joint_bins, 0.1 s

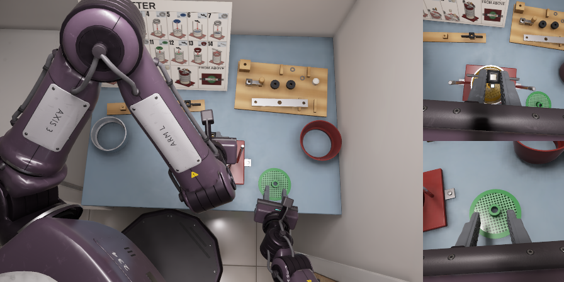R joints 67 40 -125 100 8 -29 -96, 481 -63 52, 56 43 -71, 60 -80 -1, 40. L joints 126 6 -129 125 -73 -1 66, 414 143 273, 37 38 -85, 73 -69 0, 19. Torso joints 906. Base. Camera 272 -22 1109, 16 18 -97, 75 -66 0

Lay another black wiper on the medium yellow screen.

128 128 128 128 128 128 128 92 126 125 128 127 128 127 131 0 128 128 128 128
